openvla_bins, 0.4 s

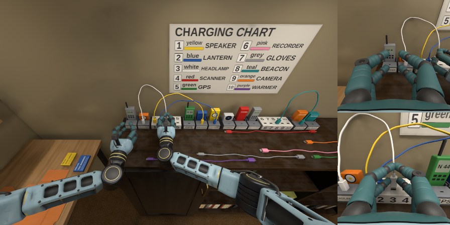R -13 25 697, -1 -70 72, 100 -3 -1, 0, tips 19 -3 131, 19 6 132, -19 13 131, -19 -13 130. L -188 67 611, 0 -68 74, 100 0 0, 17, tips 19 17 131, 19 -17 131, -19 -17 131, -19 17 132. Base. Head 0 43. Camera 577, 0 -73 -68

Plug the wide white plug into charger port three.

128 132 132 128 128 128 0 128 128 128 128 128 128 128 128 128 128 128 128 128 128 128 128 128 128 39 128 128 128 128 128 128 128 128 128 128 128 128 128 128 128 128 128
